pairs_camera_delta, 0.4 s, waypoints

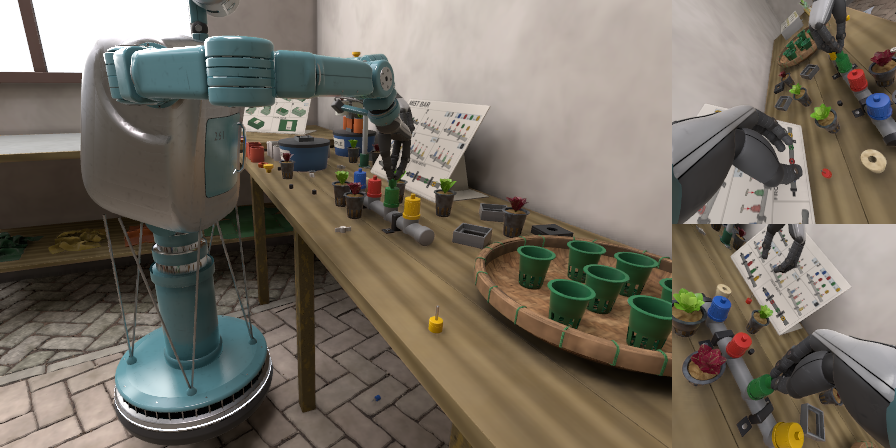R 127 -115 890, -1 94 34, 71 -24 67, 0, tips 15 40 125, 24 52 126, 6 51 126. L 171 -250 1153, -1 94 34, -70 -25 67, 32, tips 15 -24 124, 23 -70 125, 7 -70 125. Base. Camera 1078, 1 -94 -34

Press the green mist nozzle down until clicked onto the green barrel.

R: position x=-1 y=+4 z=+2 rotation rx=+0.0 ry=+1.8 rz=+0.6 grip=+1 thumb thumb_x=+1 thumb_y=+16 thumb_z=-6 index index_x=-2 index_y=-8 index_z=-3 middle middle_x=-1 middle_y=-9 middle_z=-4 | L: position x=+0 y=+0 z=+0 grip=-1 thumb thumb_x=+0 thumb_y=+0 thumb_z=+0 index index_x=+0 index_y=+0 index_z=+0 middle middle_x=+0 middle_y=+0 middle_z=+0 | base forward=+0 left=+0 turn_left=+0.0
